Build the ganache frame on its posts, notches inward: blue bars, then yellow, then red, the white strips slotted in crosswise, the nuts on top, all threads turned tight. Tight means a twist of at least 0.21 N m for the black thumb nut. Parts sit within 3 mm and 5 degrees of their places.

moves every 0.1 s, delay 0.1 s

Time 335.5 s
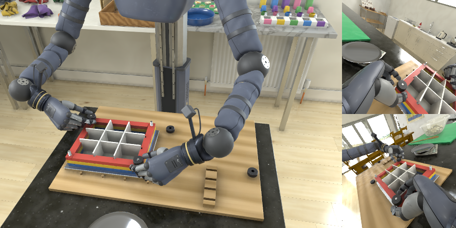C538 R434640426577554535541500409019t515523625i515571626m507543574r490540566l479539559e395613509 L480640378434554552562500578020t515478624i515429626m506456574r490460567l478461559e564604440

hold
Lt500499500
Rt500502500i500496500 Lt500498500i500502500
Rt500506500i500493500 Lt500494500i500506500
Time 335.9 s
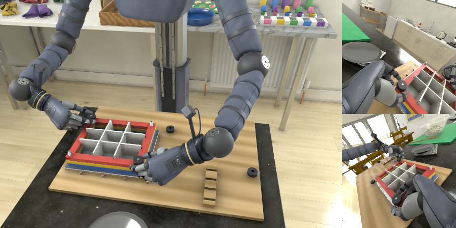C538 R435640426577554535541500409019t515523625i515571626m507543574r490540566l479539559e395613509 L480640378434554553562500578020t515478624i515429626m506456574r490460567l478461559e564604440

R500499500i500492500 L500499501
Rt500506500i501492500 Lt500494500i500506500
Rt501504499i501494498 Lt501494500i500501500
R500500501500501500500t502520494i503479493m500500498r500501498l500500499 L499500500500501500500t500497499i500505499
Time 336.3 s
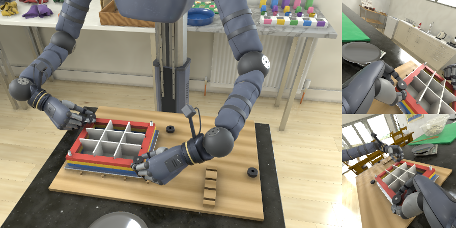C538 R435640426577554535541500409012t515527625i515566627m507543574r490540566l479539559e395613509 L480639378434554553562500578013t515473625i515434626m506456574r490460567l478461559e564604440

Rt504534486i506467484m500500497r500500497l500500497 Lt502481494i503520493m500500498r500500498l501500499
R500499501500501500500t505540481i508461479l501500497 L499500501500501501500t503467486i506533485m500500497r500500497l501500497
R499499500500501500500m500500497r500500497 L500500501500501500500t505460481i508538480m500500497r500500497
R499499501500504500500t505539481i508460479m500500497r500500497l501501498 L500499500500504500500t504461482m500500497r500500497
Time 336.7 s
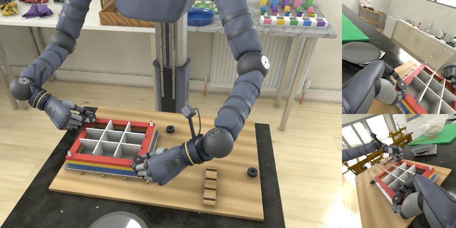C538 R435640426577554534540500408010t515529624i515564626m507544571r491540563l479539557e395613510 L479640378435554553563500577010t515472624i515436625m507456572r490460564l479461558e563604439

R499499501499508500500m500500497l500500498 L499499499500508500500m500500497r500500497l501499498
R499499502499511500500m500500497r499500497l500500498 L499499499500511500500m500500497r500500497l501499498
R499499501500511500500m500500497l500500498 L499499499500512500500t504461481m500500497r500500497l501499498
R499499501500511500500t506538482m500500497r500500497l500501498 L498499500500512500500m500500497r500500497l500500498
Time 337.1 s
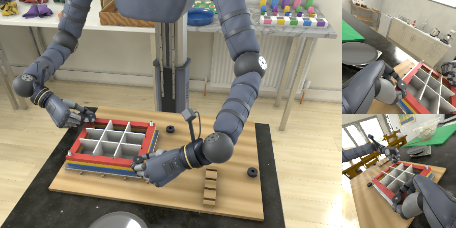C538 R435640426580554524529500404009t514530624i515565626m507544568r490540560l479539554e396615517 L480640377442554560572500569010t516471624i515436625m507456569r490460561l479460555e558601434

R499499501500511500500 L497499501500511500500
R499500500500508499500m500500497r500501498l500501498 L498499501500508500500t504462482m500500497r500499497l500500498
R499500500
Lm500500497l500499498
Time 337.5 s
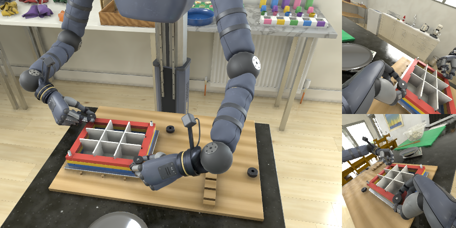C538 R435639427583554515517501402009t512530624i515565626m507544564r490540558l479541552e397616522 L480639377449554567580500560009t515471624i515436625m507456565r490460558l479460553e553598429

Rt509538482i508459478m500501499r500501499l500501499
Rt508534485i507463481 Lt503466485i507534483m500499499r500499499
Rt504517495i503482494 Lt501483495i503517495
Rt499500500i499500500m500499501r500499501l500499501 Lt500501500i500499500m500500501r500500501l500501501
Rt499498500i499502500 Lt500502500i500498500r500501501
